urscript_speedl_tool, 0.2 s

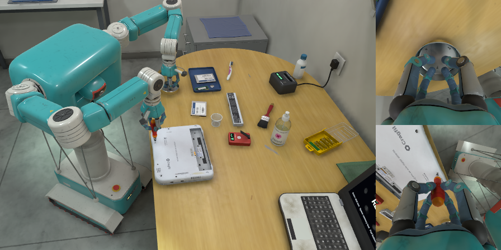R -105 797 815, -1 100 3, -49 -3 87, 17, tips 0 -16 122, 14 0 122, 0 14 122, -16 0 122. L -64 899 1207, 0 100 0, 16 0 -99, 22, tips 0 17 123, 17 0 123, 0 -18 124, -17 0 123. Base. Camera 1674, 2 69 72, 100 -3 0

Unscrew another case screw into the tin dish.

speedl(in_tool([0.002, -0.003, 0.000, -0.02, 0.05, -2.18]), a=5) # right
rq_move(251) # right
set_thumb([0.000, 0.000, 0.000]) # right
set_index([0.000, 0.000, 0.000]) # right
set_middle([0.000, 0.005, 0.000]) # right
set_ring([0.000, 0.000, 0.000]) # right
speedl(in_tool([0.000, 0.000, 0.000, 0.00, 0.00, 0.00]), a=5) # left
rq_move(212) # left
set_thumb([0.000, 0.000, 0.000]) # left
set_index([0.000, 0.000, 0.000]) # left
set_middle([0.000, 0.000, 0.000]) # left
set_ring([0.000, 0.000, 0.000]) # left
set_base([0.000, 0.000, 0.00])
